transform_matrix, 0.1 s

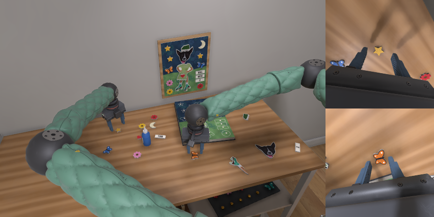R 631 133 35, 0 0 -100, 37 93 0, 44. L 924 442 34, 0 0 -100, 46 -89 0, 62. Base. Camera 5 417 835, 76 -19 -63, -29 -96 -7
right matrix: -0.929 0.370 -0.004 0.631 0.370 0.929 -0.001 0.133 0.003 -0.002 -1.000 0.035; gripper: 0.044
left matrix: 0.888 0.461 0.001 0.924 0.461 -0.888 -0.001 0.442 0.000 0.001 -1.000 0.034; gripper: 0.062
base: 0.000 0.000 0.000

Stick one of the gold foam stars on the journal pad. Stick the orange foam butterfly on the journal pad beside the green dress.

right matrix: -0.929 0.370 -0.004 0.631 0.370 0.929 0.000 0.132 0.004 -0.002 -1.000 0.033
left matrix: 0.888 0.461 0.001 0.924 0.461 -0.888 -0.001 0.441 0.001 0.001 -1.000 0.032
